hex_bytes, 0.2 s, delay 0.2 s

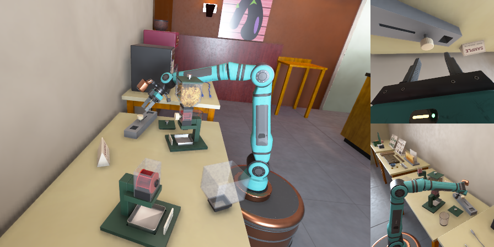R -211 455 1178, -59 74 -33, 45 -4 -89, 59. Camera 600, 4 42 91, 100 -9 0

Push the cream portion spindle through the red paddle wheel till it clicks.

80D7FA8128097F77FD77C
